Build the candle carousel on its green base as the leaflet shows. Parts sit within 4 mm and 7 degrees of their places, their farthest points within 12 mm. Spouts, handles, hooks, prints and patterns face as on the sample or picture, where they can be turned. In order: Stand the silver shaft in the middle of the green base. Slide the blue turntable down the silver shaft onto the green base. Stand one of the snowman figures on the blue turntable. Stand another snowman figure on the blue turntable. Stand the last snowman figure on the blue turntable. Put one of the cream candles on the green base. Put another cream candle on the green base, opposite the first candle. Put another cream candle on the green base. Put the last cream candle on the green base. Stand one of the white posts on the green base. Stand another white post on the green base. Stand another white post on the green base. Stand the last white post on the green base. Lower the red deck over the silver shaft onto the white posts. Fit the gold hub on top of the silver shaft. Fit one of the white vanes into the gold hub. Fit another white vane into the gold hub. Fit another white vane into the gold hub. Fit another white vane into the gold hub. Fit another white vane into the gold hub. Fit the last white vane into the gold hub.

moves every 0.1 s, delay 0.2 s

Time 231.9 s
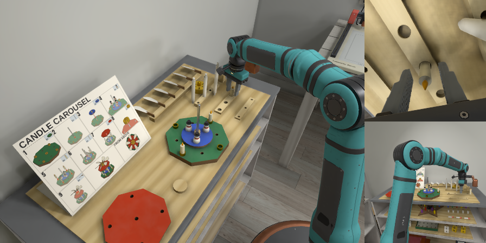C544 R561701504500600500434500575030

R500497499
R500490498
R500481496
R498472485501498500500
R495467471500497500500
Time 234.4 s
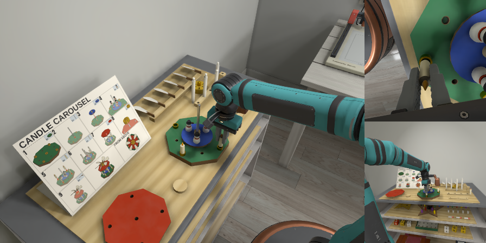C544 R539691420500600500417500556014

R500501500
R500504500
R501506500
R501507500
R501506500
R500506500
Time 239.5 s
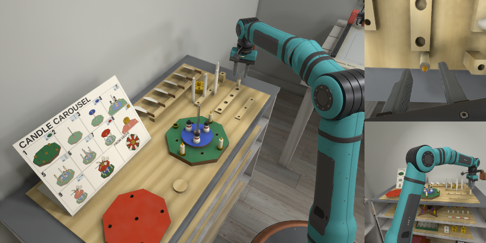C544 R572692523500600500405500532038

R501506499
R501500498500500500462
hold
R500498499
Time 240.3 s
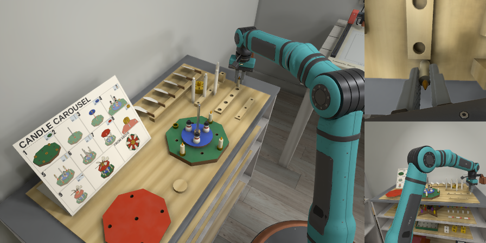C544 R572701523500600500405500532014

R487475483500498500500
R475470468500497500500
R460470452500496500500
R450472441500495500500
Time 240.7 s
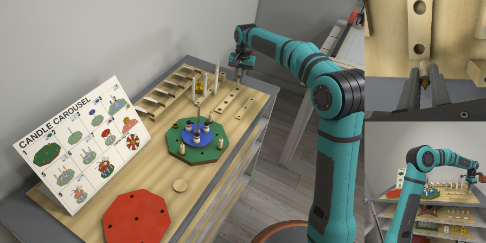C544 R570696521500600500405500532014

R444476435500494500500
R442479433500493500500
R441482432500493501500
R440484432500492501500
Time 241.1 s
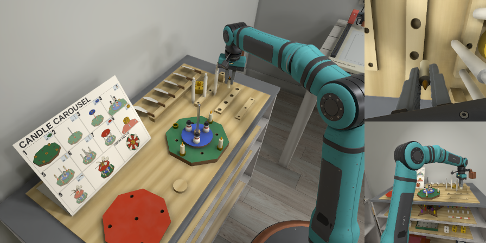C544 R554688503501600500404501526014

R438486432500492501500
R437488433499492500500
R435490433499493500500
R434492434499493500500
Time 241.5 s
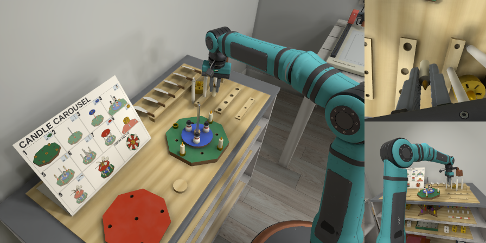C544 R535683483500600501402500518014

R433496435500494501500
R433500438500494501500
R439510447500495501500
R447518457499496501500
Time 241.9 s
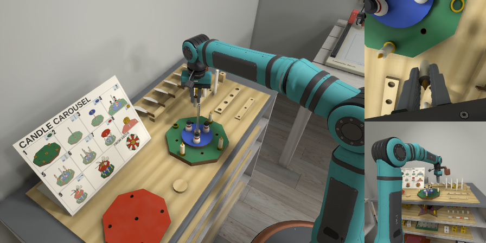C544 R514681462501600501401501511014

R464526472
R479527484
R492520493
hold
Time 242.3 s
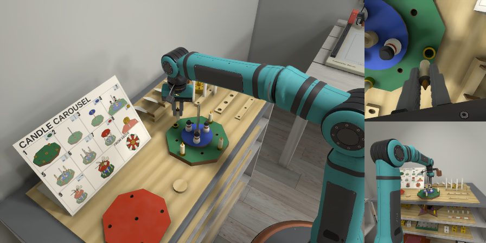C544 R499687450500600500400500507014

hold
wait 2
R500500499
R500502499
R500504499
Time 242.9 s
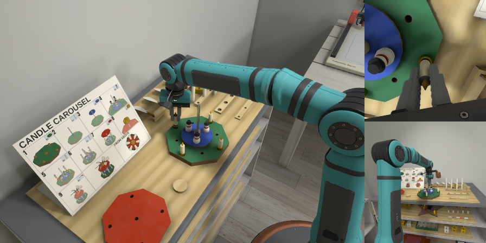C544 R497691449500600500400500507014

R500506499
R500506499
R500507499
R500508499
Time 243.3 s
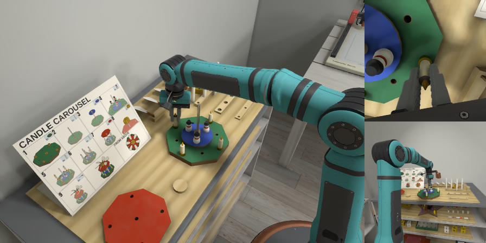C544 R497692449500600500400500507014

R501507499
hold
hold
R500500499500500500524
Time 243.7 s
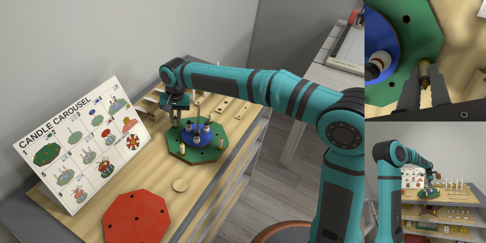C544 R497695449500600500400500507014

hold
hold
hold
R501498499
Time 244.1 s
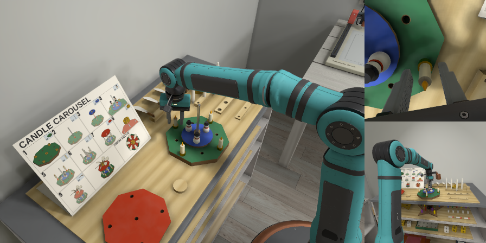C544 R497696449500600500400500507038

R501493499
R501484499
R501473500
R501463501
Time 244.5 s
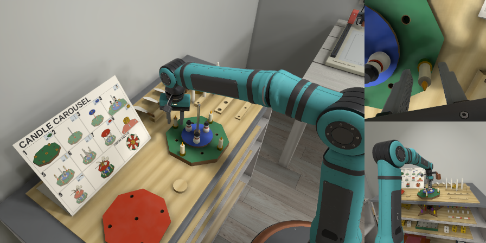C544 R497695449500600500400500507038

R506459511
R512459526
R520462545
R526465560
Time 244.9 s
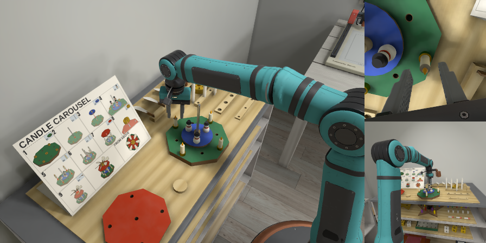C544 R497686449500600500400500507038

R530467569
R533469574
R532472572
R531477567
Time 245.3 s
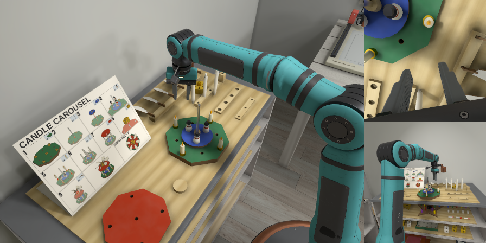C544 R504675466500600499400500507038

R524487553
R517498535501500499500
R509504518
hold
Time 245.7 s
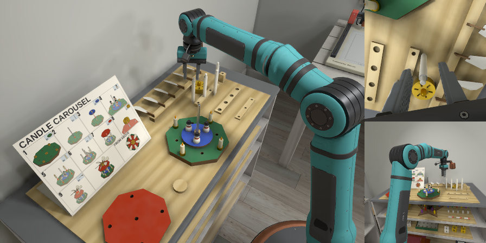C544 R514667488499600499400499506038

hold
hold
R500500499
R500506499
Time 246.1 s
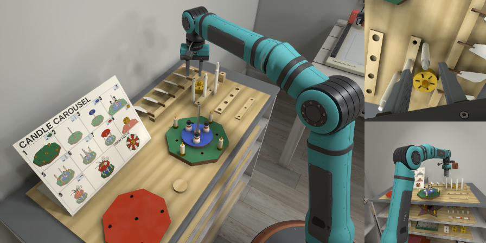C544 R516669492500600500400500506038

R500515499
R500530499
R500541499
R501544499
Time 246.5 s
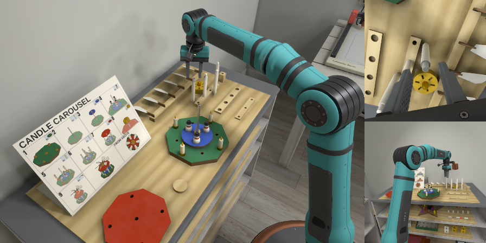C544 R516671493500600500400500507038

R501539499
R501526499
R501514499
hold
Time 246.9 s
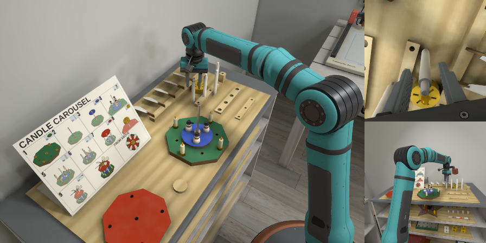C544 R516685493500600500400500506038

R500501499500500500462
hold
hold
hold
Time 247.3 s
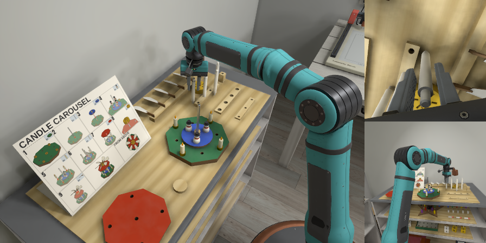C544 R516687493500600500400500506017

R500497498
R500491497
R499483493
R495474479
R490470460
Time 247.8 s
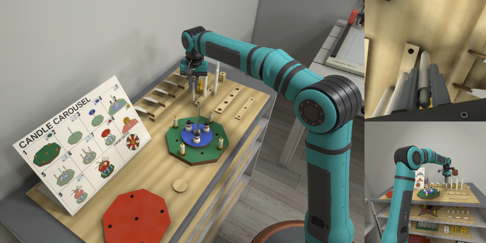C544 R516687493500600500400500507014

R485470439
R482474424
R481480416
R480484412
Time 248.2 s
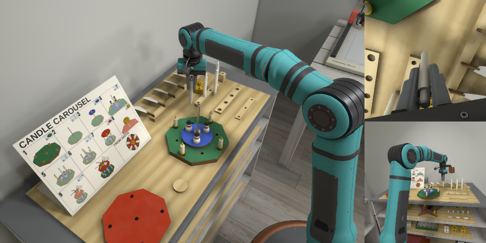C544 R512678480501600500400500506014

R479490411
R478495412
R477504418
R478512429
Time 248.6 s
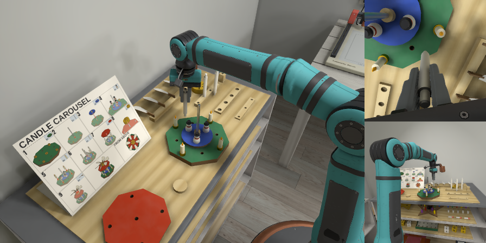C544 R506674453501600500400501506014

R483518450
R489521471
R495516487
R499509496500500501500
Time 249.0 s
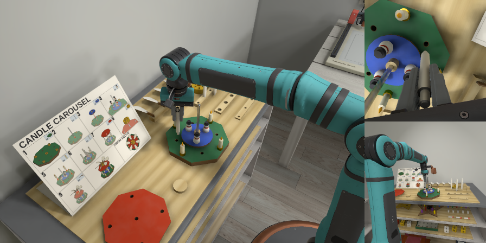C544 R499677432501600500400501506014

R500502498
hold
hold
hold
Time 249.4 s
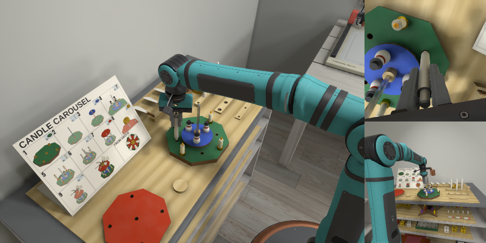C544 R498681431500600500400500506014

R501500500
R500501500
R500503500
R500505499
R501506499
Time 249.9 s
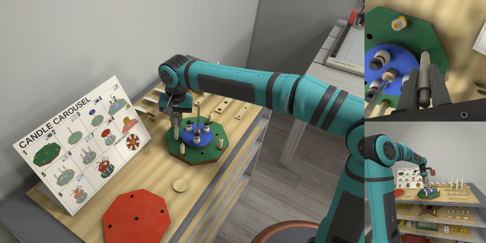C544 R498681431500600500400500506014

R501507499
R500507499
R500508499
R500508499
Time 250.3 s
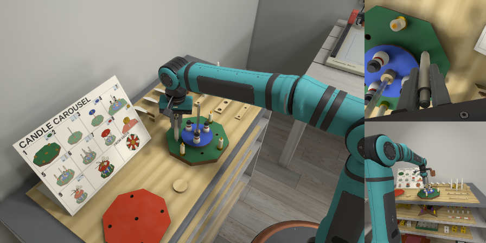C544 R498683431500600500400500506014

R500509499
R500510499
R500510499
R500509499
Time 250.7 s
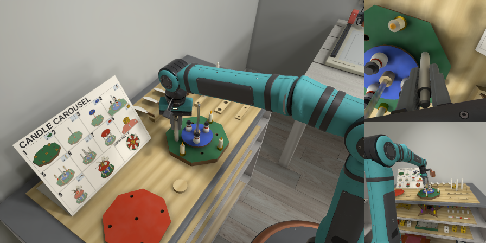C544 R498685431500600501400500506014

hold
R500505499
R500502499
R500500499
R500498499
R500497499
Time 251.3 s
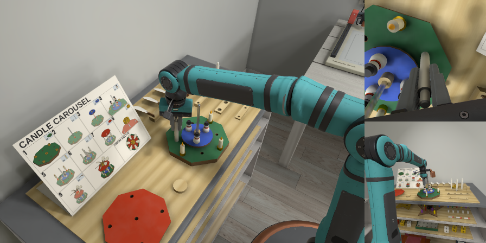C544 R498686431500600500400500506014

hold
hold
R501497499500500501524
hold
hold
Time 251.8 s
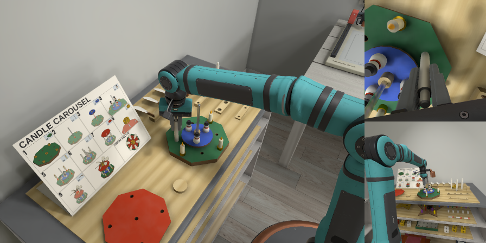C544 R498686431501600500400501506014

hold
R500498499
R500491499
R500480499
R501465499
